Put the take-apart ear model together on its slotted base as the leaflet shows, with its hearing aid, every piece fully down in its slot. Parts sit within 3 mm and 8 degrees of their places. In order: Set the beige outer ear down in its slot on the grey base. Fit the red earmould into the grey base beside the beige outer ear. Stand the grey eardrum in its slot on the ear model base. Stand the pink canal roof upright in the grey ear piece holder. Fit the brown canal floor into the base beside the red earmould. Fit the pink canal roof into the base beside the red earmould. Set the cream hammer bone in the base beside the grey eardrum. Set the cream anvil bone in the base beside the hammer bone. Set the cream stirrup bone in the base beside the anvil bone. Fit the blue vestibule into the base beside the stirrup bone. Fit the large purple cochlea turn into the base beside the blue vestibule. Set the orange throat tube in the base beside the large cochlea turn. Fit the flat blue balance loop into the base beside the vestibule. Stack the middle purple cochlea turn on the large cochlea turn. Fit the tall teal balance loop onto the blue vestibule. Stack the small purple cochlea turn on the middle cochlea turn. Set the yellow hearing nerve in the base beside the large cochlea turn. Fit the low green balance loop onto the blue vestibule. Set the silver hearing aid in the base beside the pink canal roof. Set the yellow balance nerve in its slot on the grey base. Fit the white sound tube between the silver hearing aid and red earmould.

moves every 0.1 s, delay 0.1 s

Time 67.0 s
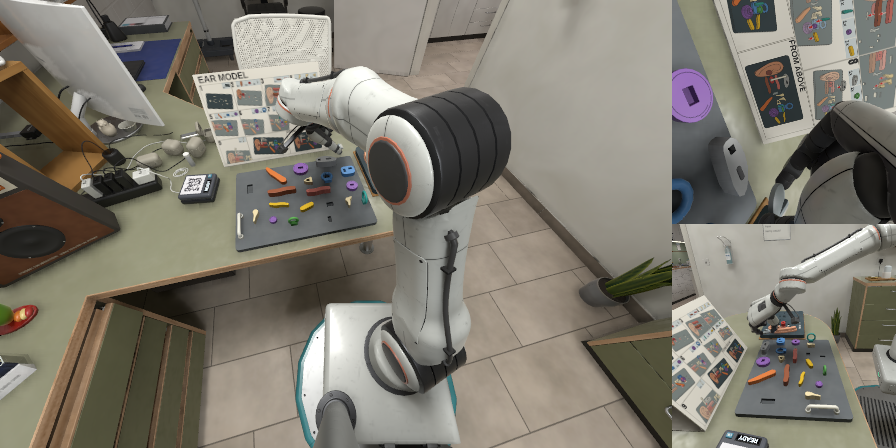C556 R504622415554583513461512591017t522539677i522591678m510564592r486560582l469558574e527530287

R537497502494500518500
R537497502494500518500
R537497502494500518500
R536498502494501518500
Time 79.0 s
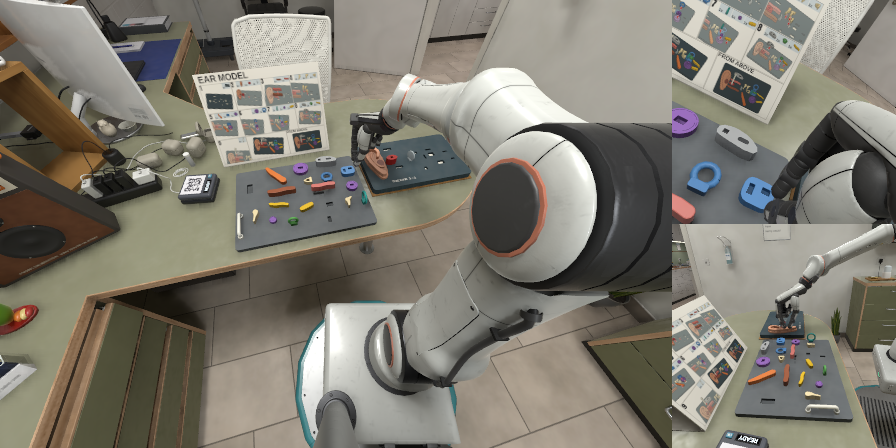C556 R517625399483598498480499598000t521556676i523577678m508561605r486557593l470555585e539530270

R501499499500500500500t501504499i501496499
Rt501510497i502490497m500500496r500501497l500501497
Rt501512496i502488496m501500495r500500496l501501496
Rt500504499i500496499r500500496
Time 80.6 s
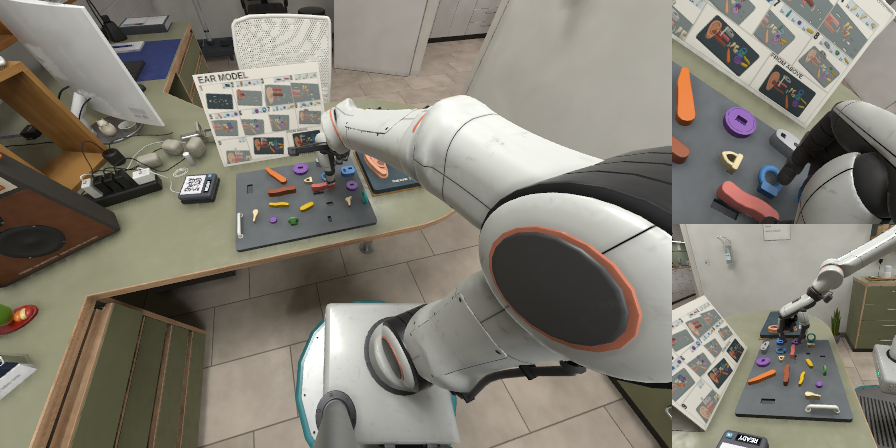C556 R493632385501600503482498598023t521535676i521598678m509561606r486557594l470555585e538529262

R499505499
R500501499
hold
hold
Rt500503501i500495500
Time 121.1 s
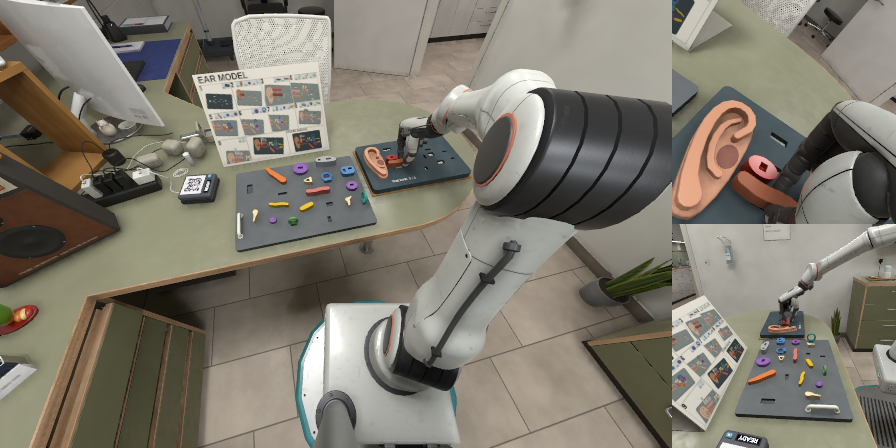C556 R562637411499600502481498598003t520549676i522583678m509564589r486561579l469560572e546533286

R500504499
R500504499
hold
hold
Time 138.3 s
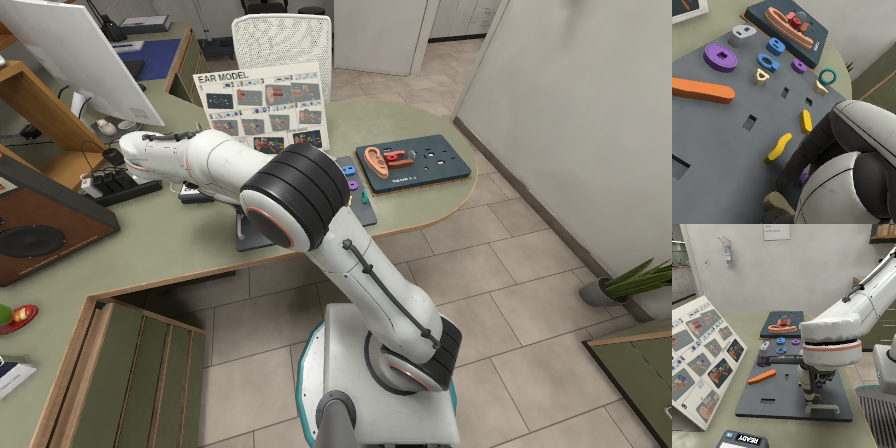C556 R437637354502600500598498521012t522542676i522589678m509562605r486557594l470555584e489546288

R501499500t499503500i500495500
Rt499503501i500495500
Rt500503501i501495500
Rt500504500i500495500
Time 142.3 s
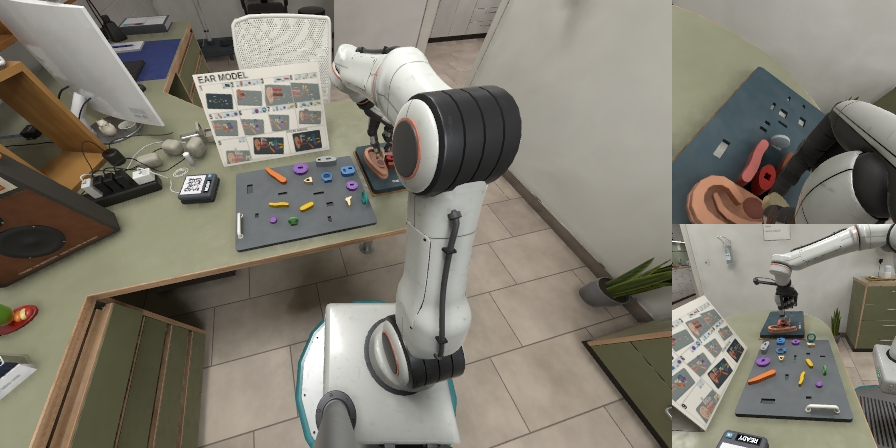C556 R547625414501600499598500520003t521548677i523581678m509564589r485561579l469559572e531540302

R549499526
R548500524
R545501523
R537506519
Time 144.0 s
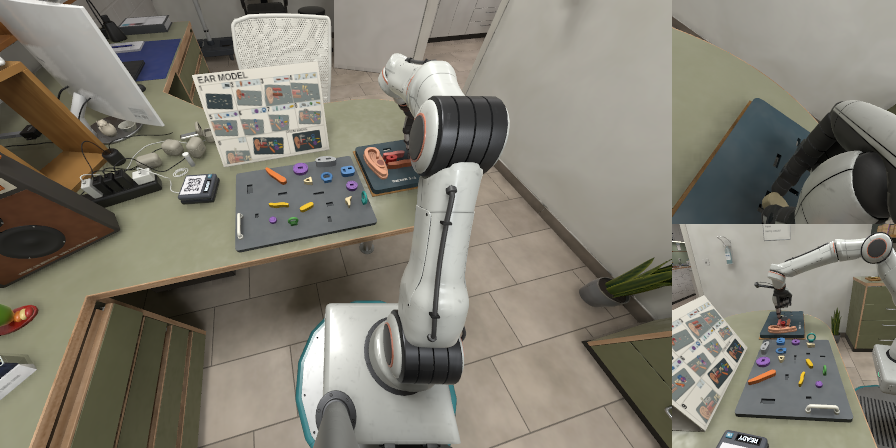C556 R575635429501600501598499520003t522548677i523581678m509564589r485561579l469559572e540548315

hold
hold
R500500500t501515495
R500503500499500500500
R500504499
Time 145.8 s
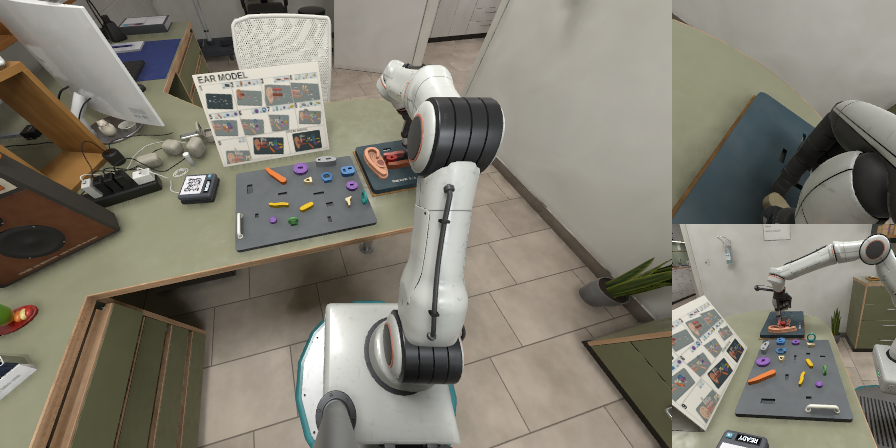C556 R575639429501600500598499520006t521546677i523582679m509564589r485561579l469559572e540549316

Rt500498500i500502500
Rt500495500i499507500m500499502r500499502l500499502
Rt500497500m500501505
R500495499t500499500m500499507r500497508l500499506
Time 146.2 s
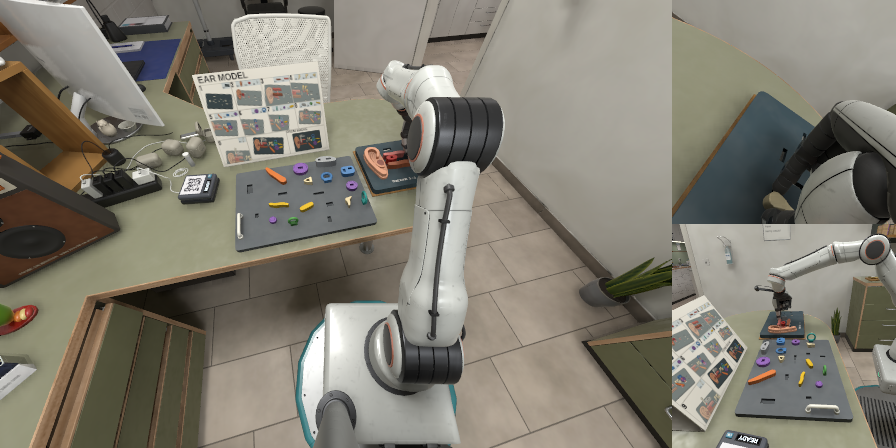C556 R575639429501600500598499520011t521543677i523586678m509564590r485560580l469559573e540549316

R500491499t500502500i499501500m500498511r500498505l502496506
R500485500t500497500i499505500r501496506l501498508
R501480500t500492500i499508500m499501505r501498505
R499478497500499500500m499500503l500501504
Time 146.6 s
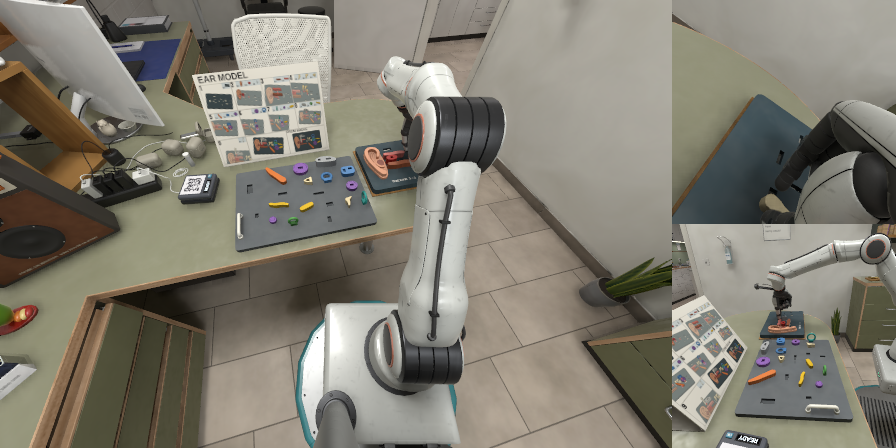C556 R575634429501600500598499520017t521539677i522594679m509562602r486556589l469556582e540548315

R496480494500497500500m500500503r500500503l501500502
R491485490500493500500r499501502l501500502
R485492485500489500500r499501502l501499501
R480497479500486500500m500500501r500501502
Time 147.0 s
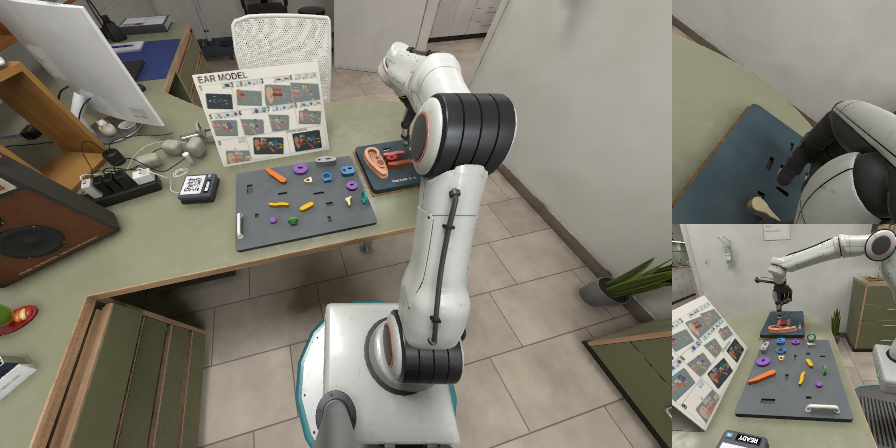C556 R572628426501600500596499527024t521535677i521598679m509562605r486556592l470556584e539543308

R476499476500483500500
R475499474500482500500
R475499474500482501500
R475499474500482501500
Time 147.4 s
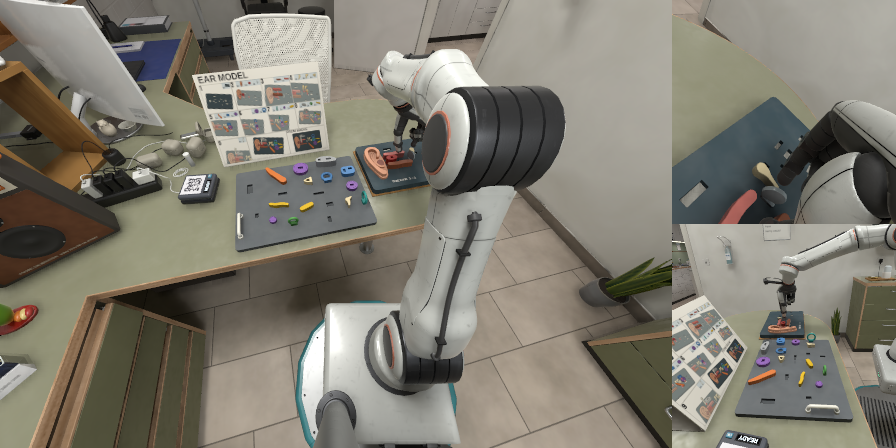C556 R562627416502600501586498551024t521535677i521598679m509562605r486557593l470555584e537535292

R476499474500482501500
R475499474500482501500
R475499474499482501500
R475499474499482501500
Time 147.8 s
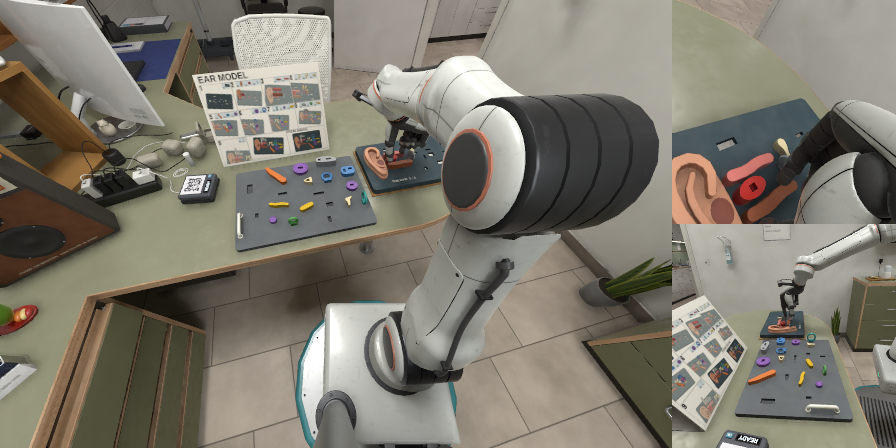C556 R550627406501600502569498572024t521535677i521598679m509562605r486557593l470555584e537531277

R475499474499482501500
R475499474500482501500
R475499475500482501500
R476499475499482502500
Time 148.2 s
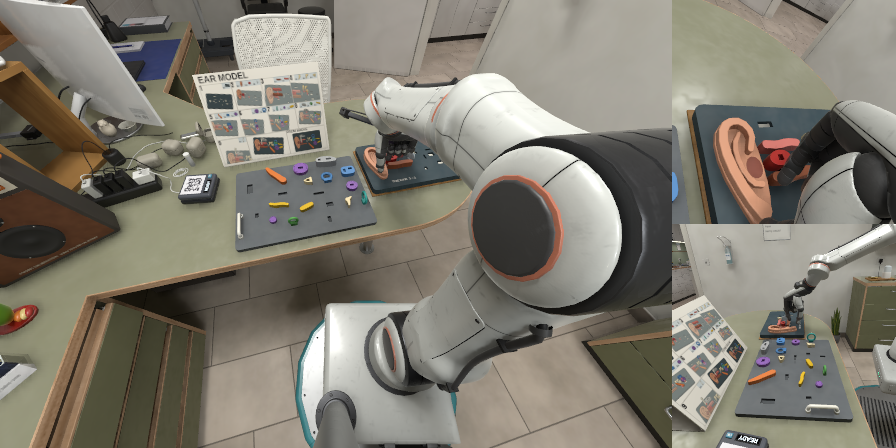C556 R539627395501600502547498588024t521535677i521598679m509562605r486557593l470555584e538529263

R475499475499482502500
R475499475499482501500
R475500475499482501500
R475500475499482501500
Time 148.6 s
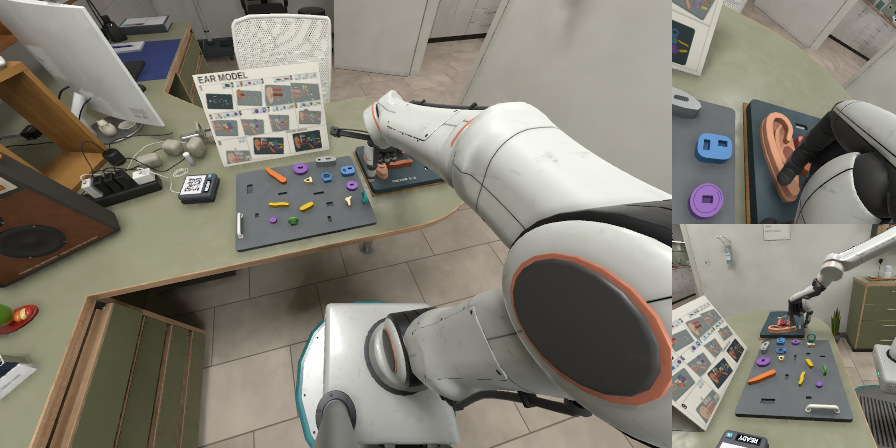C556 R527627383501600502518498598024t521535677i521598679m509562605r486557593l470555584e540529251

R475499475499481501500
R476499475499481501500
R476500476498483502500
R479504480498485502500
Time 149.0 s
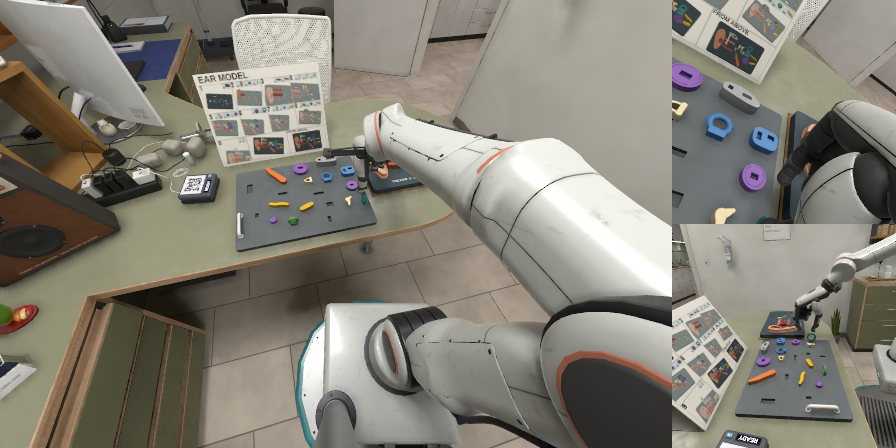C556 R516627372501600501490499600024t521535677i521598679m509562605r486557593l470555584e542531242

R483509484499488502500
R489511490499492501500
R495510495
R498507499499499501500
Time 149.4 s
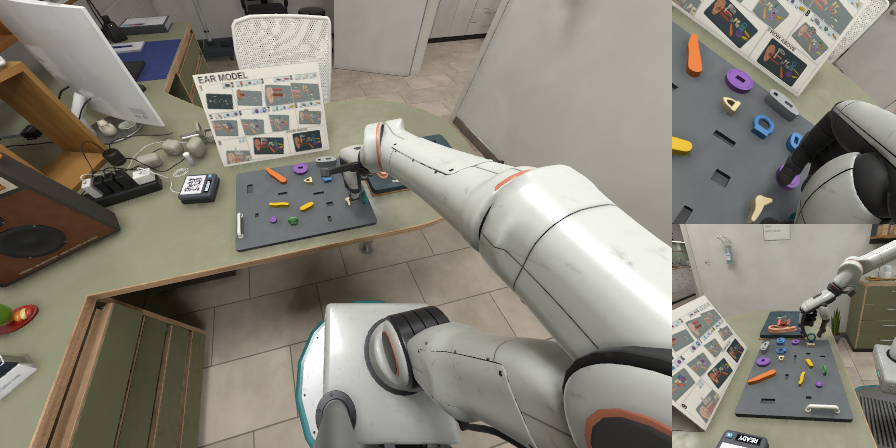C556 R511632367501600501478499598024t521535677i521598679m509562605r486557593l470555584e543531241

hold
hold
R501500500
R501503500
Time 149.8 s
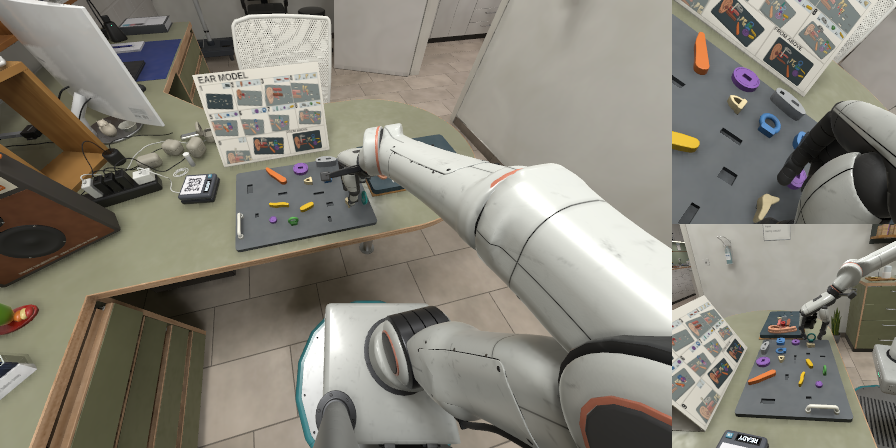C556 R511633367500600500478500597024t521535677i521598679m509562605r486557593l470555584e543531241

R501508500
R500513501500501501500
R500516502
R501515501500501501500
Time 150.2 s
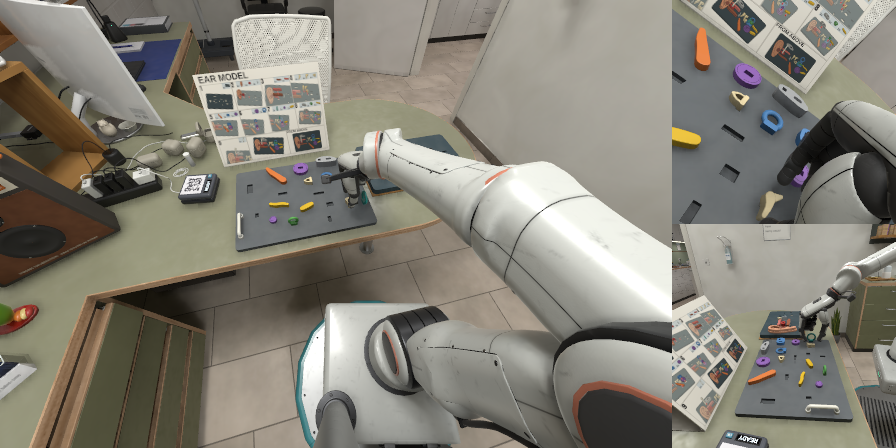C556 R510638368499600500478500598024t521535677i521598679m509562605r486557593l470555584e542531244

R501512500t500503500i500495499
R501506500t500506500i500493499
R501502500
Rt500505500i500495500
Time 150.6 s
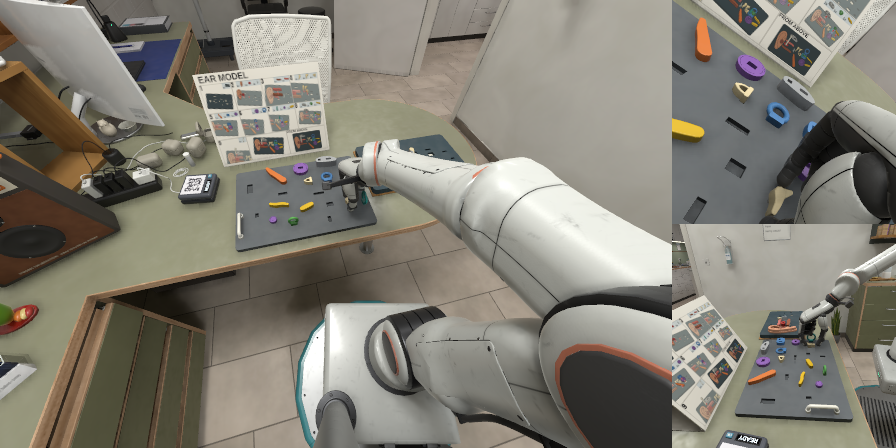C556 R511641368499600500479500598018t521538677i522593678m509562605r486557593l470555584e542530246

Rt500502500i500499500
Rt501507498i501493498m500500497r500500498l500501498
R500500500t501513496i502488496m500499495r500500496l501500496
Rt501514496i502486496r500500496l501501496
Rt501515496m500500495r500500496l501501496
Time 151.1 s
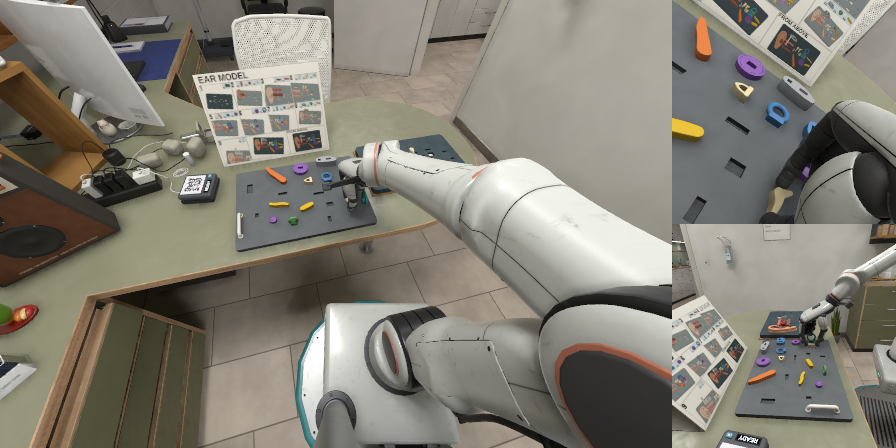C556 R511641368499600500479500598014t521541676i522591677m509562601r486557590l470556581e542530246

Rm500500495r500500496l501501496
R501494500r499500496
R501489500t501514497m500500496r499501496l500501497
R502481500m500500496r500501496l500501497
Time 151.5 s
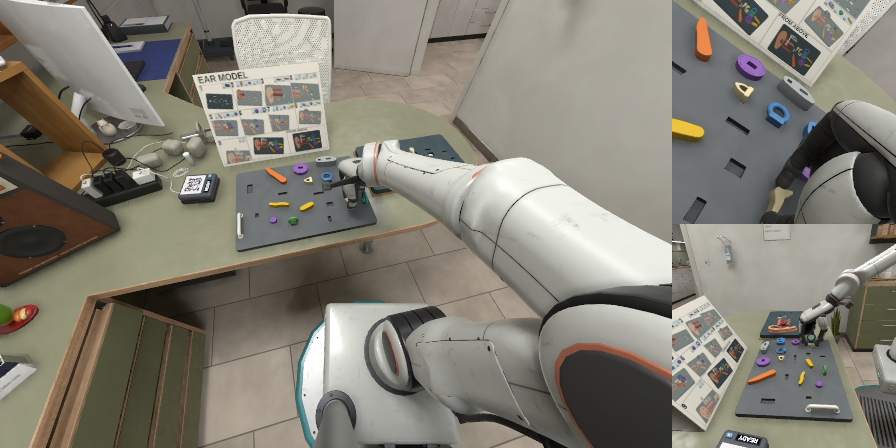C556 R511640368499600500479500598014t521541676i522591678m509562596r486557586l470557577e542530245

R504476502
R511473509m500500496r500501497l500501497
R519472517
R528476526m500501497r499502498
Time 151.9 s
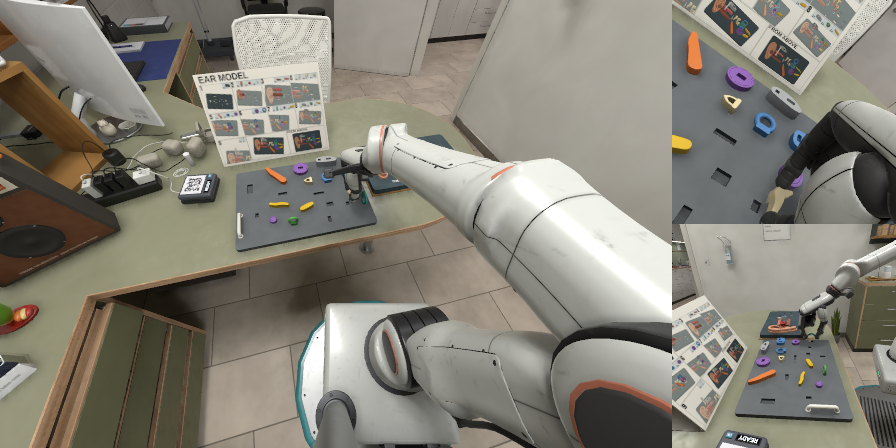C556 R514630371498600500479499598014t521541676i522591678m510562592r486558582l470558574e541531243

R536481532
R541490536m500502499r499502499l500501499
R542495537
R542499537
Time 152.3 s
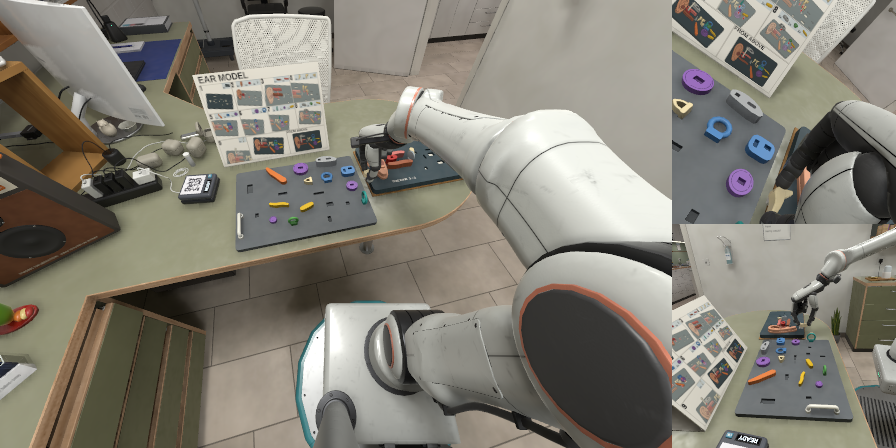C556 R530623385498600499479500598015t521541676i522591678m510563589r486560580l469559572e539529257

R543500537501500499500
R542500536
R542500537
R542500537501500499500
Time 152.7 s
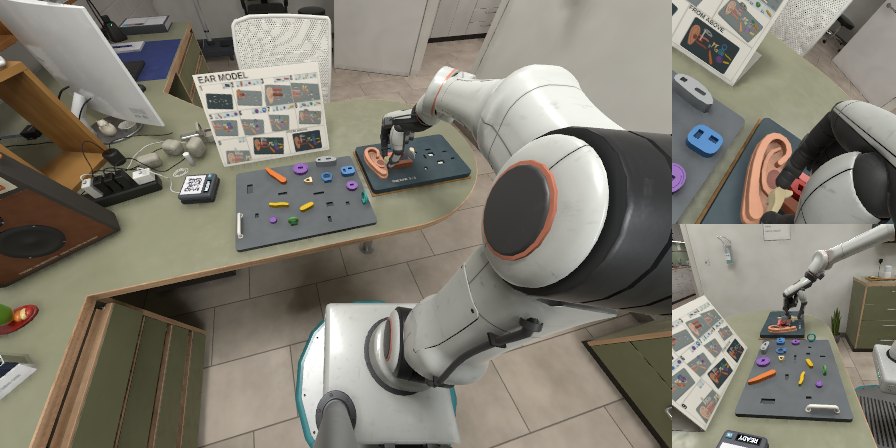C556 R550623403498600499478500598015t521541676i522591678m510564589r486560580l469560572e542530274

R543500537
R542499536501500500500
R541500536
R537505533
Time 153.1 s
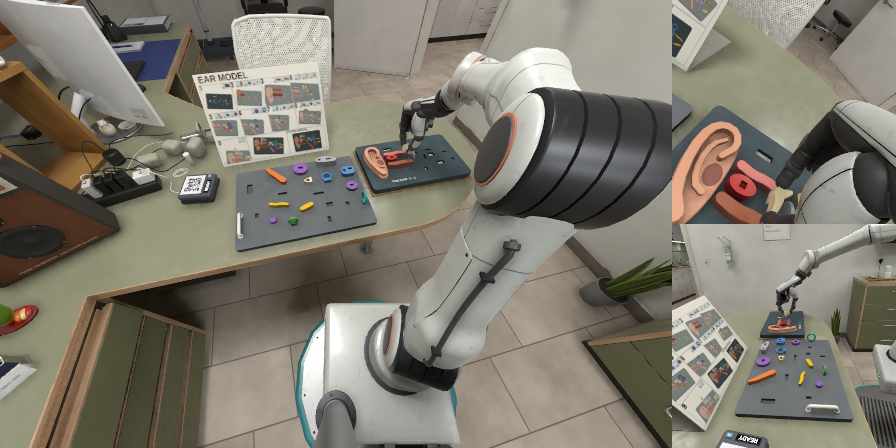C556 R569623419498600499477501597015t521541676i522591678m510564589r486560580l469560572e550536293

R531511528502500499500
R522516519
R513518511
R505515505
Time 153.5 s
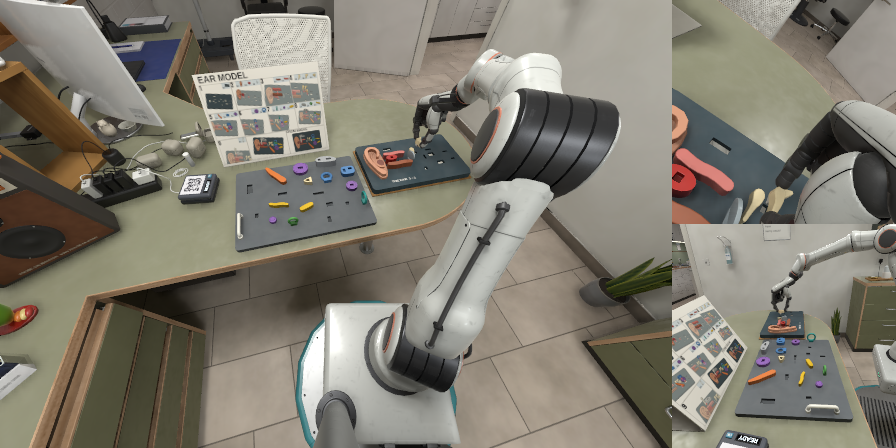C556 R579630428498600499477500597015t521541676i522591678m510564589r485560580l469560572e556542303

R501511501
R499505499
hold
R499499499
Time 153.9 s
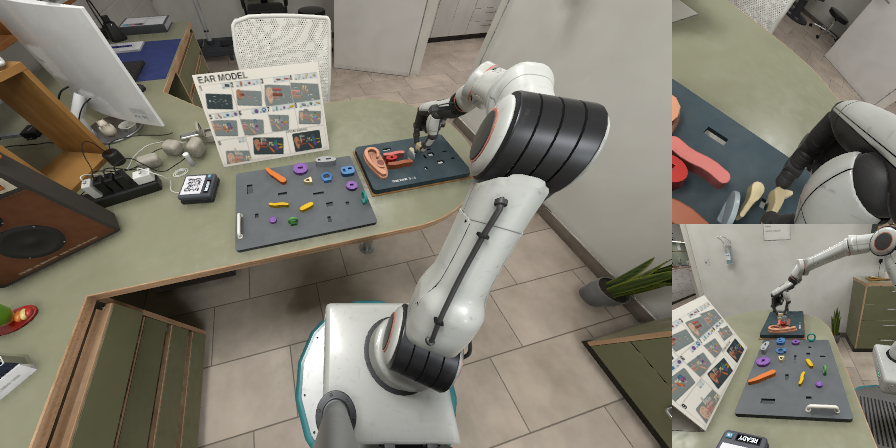C556 R580633428498600500477499597015t521541676i522591678m510564589r486560580l469560572e556543304

hold
hold
R499501499
R499503498501500500500
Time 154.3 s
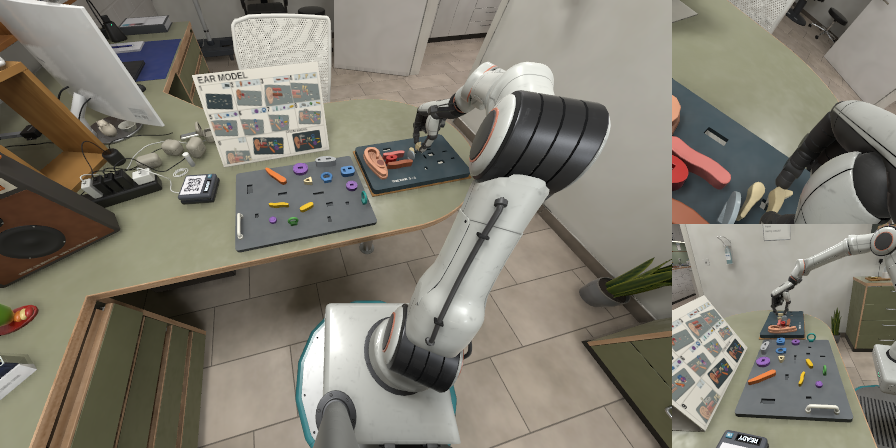C556 R580633428498600500477499597015t521541676i522591678m510564589r486560580l469560572e556542304

R500505499
R500504499
R500504499
R500504499
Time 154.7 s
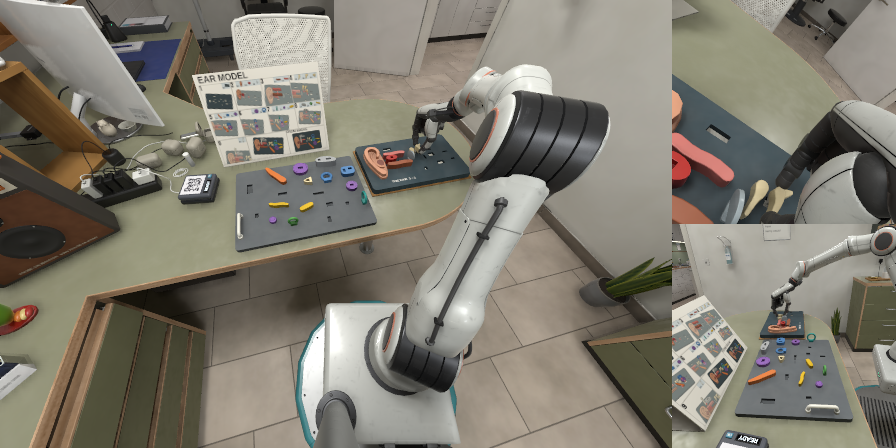C556 R579636428498600501477499597015t521541676i522591678m510564589r485560580l469560572e556543304

R500505499
R499505499
R499505499
R500504499
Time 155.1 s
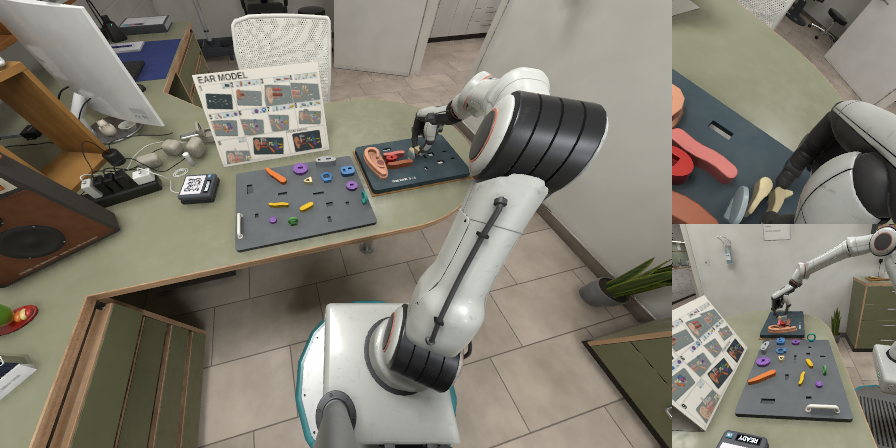C556 R579638428498600501477499597015t521541676i522591677m510564589r485560580l469560572e556543304

R500502499
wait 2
R500501499t501507498i501493498
R500500499t500501500i500500501
Rt500499500i500501500
Rt500498500i500501500
Rt500498500i500502499
R500499499t500498500i500503500
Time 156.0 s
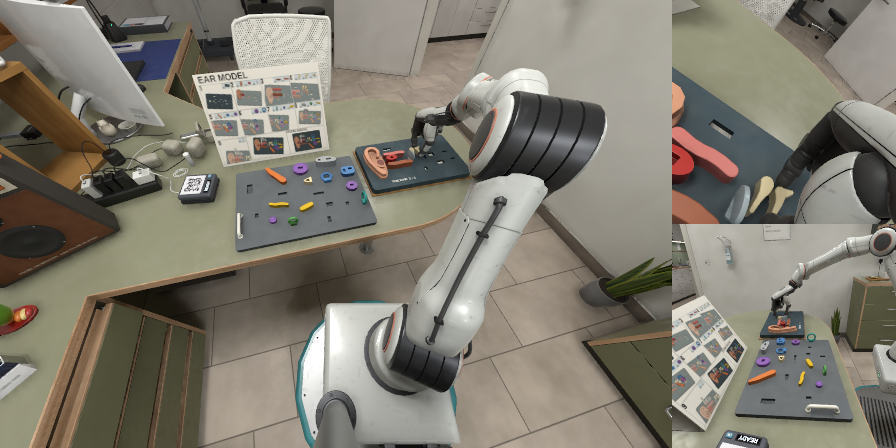C556 R579639428498600501477499597019t521539676i522593678m510564589r485560580l469560572e556543305

R500497499t500498500
R500493499t500498500m500499505r500498503l500499502
R499489499m499498510r500498509l501497507
R498483499i500501500m499497511r500498508l500498504
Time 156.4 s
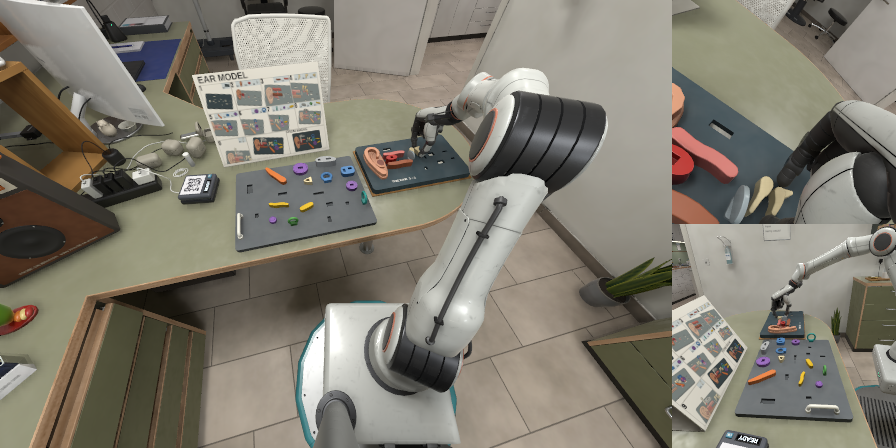C556 R579637428498600501477498597021t521537676i522596678m510563592r486559582l468559573e556543304

R496479498m500497506l501498507
R488477495m500499505r500500503l500500504
R477479491r500500503
R465486486m500502504r500500503l501500502
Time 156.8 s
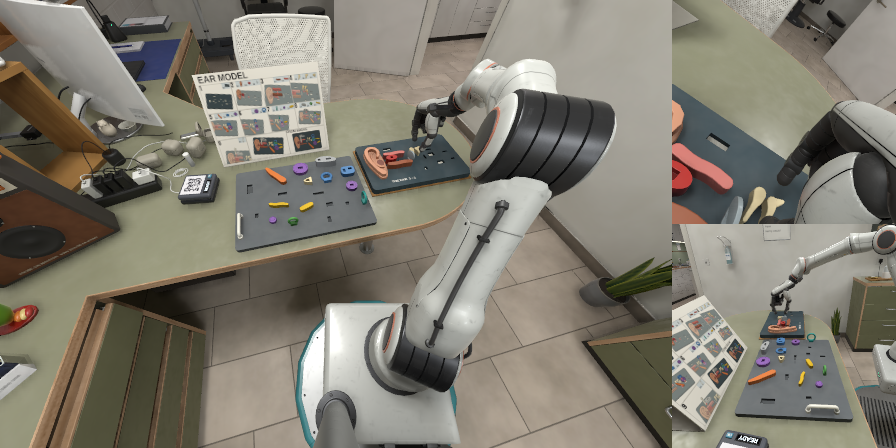C556 R576629427498600501478498597021t521536676i522597678m509560602r486558589l469557581e553540299

R455493483m500501502r500500503l501500502
R450497482m500501502r500500503
R449498481l501499502
R449499481
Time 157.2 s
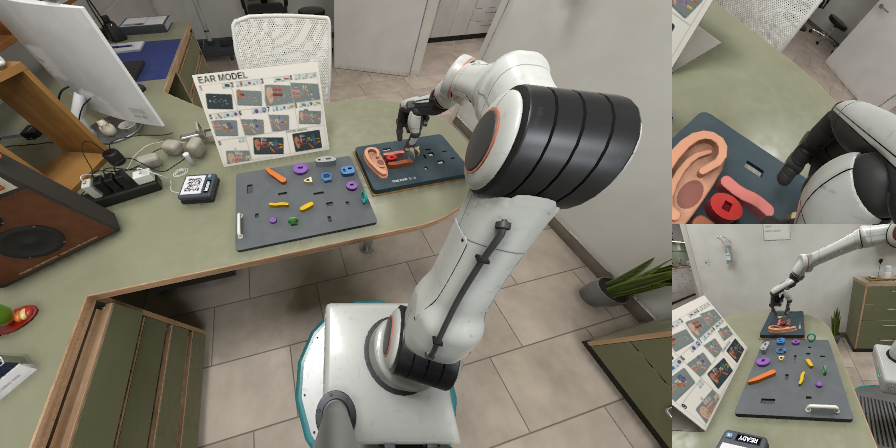C556 R556626420499600502478498597022t521536676i522597678m509561604r486557593l469557583e545534289

R449499481
R449499481
R449499480
R450499481
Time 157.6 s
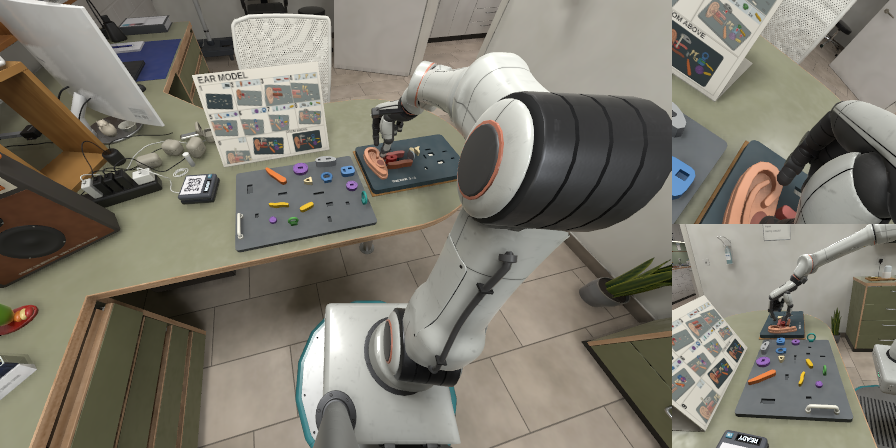C556 R534626413499600501478498597022t521536676i522597678m509561605r486557594l470556585e539531280

R449498481499500500500
R448498481
R450499482
R449499481
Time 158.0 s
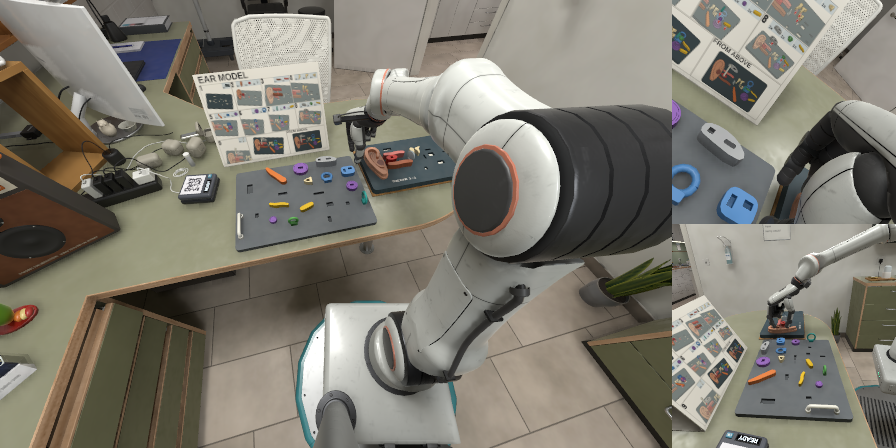C556 R512626405500600501478499598022t521536676i522597678m509561605r486557594l470556585e536530274

R449500481
R450505481
R453511483
R462516485
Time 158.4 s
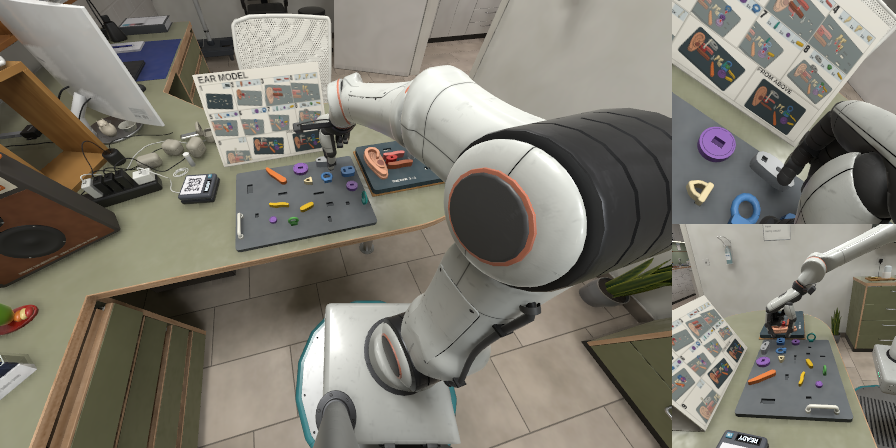C556 R487628396500600501478499598022t521536676i522597678m509561605r486557594l470556585e534530273

R472518489
R484516494
R494511497
R499506498
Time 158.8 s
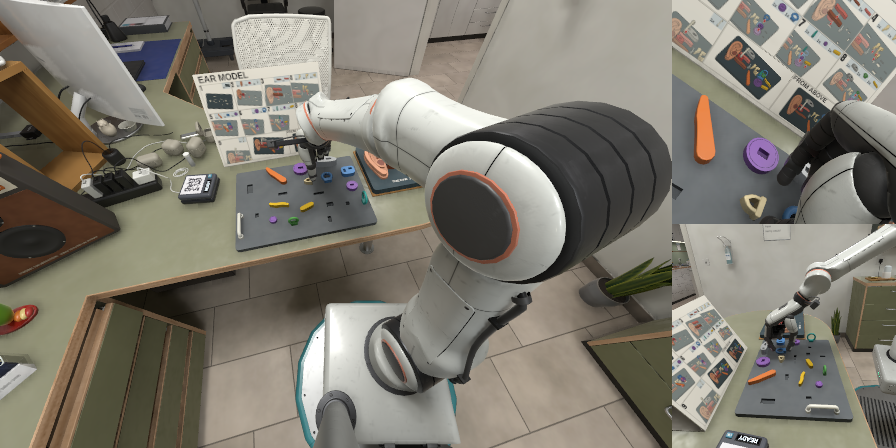C556 R479629391500600500478500598022t521536676i522597678m509561605r486557594l470556585e532526272

hold
hold
hold
hold
